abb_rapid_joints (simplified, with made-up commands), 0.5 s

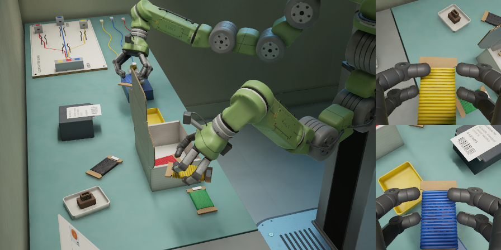R joints 32 33 50 27 87 -129 61, 655 -360 139, 37 53 -77, 82 -57 0, 31, tips 18 -29 133, 18 18 128, -18 32 131, -18 -32 132. L joints 20 12 56 66 73 -128 106, 650 289 198, 59 -26 -76, -40 -92 0, 29, tips 18 28 131, 18 -17 128, -18 -34 134, -18 33 133. Torso joints 608. Base. Camera 901 1200 891, -24 -82 -52, -96 29 0
T_ROB_R: MoveAbsJ [31.7,32.8,49.6,27.0,87.3,-128.5,61.1], v10, fine, tool0;
T_ROB_R: g_MoveTo 31.1;
T_ROB_R: Set_thumb [18.4,-29.0,133.1];
T_ROB_R: Set_index [18.4,18.1,128.3];
T_ROB_R: Set_middle [-18.4,31.6,131.3];
T_ROB_R: Set_ring [-18.4,-31.8,131.6];
T_ROB_L: MoveAbsJ [20.5,12.4,56.2,66.5,73.3,-128.1,105.6], v10, fine, tool0;
T_ROB_L: g_MoveTo 29.1;
T_ROB_L: Set_thumb [18.4,28.0,131.3];
T_ROB_L: Set_index [18.4,-17.0,128.0];
T_ROB_L: Set_middle [-18.4,-34.3,134.0];
T_ROB_L: Set_ring [-18.4,32.8,133.0];
Set_torso [607.6];
Set_base [0.0,0.0,0.0];

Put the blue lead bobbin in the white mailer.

T_ROB_R: MoveAbsJ [31.7,32.9,49.6,27.0,87.2,-128.5,61.1], v10, fine, tool0;
T_ROB_R: g_MoveTo 31.2;
T_ROB_R: Set_thumb [18.4,-29.4,133.1];
T_ROB_R: Set_index [18.4,18.2,127.9];
T_ROB_R: Set_middle [-18.4,25.6,129.6];
T_ROB_R: Set_ring [-18.4,-24.9,129.8];
T_ROB_L: MoveAbsJ [4.5,-1.0,62.2,76.7,56.6,-125.2,121.5], v300, fine, tool0;
T_ROB_L: g_MoveTo 29.2;
T_ROB_L: Set_index [18.4,-16.9,128.1];
T_ROB_L: Set_middle [-18.4,-26.5,131.9];
T_ROB_L: Set_ring [-18.4,25.5,130.8];
Set_base [-0.1,0.1,0.0];
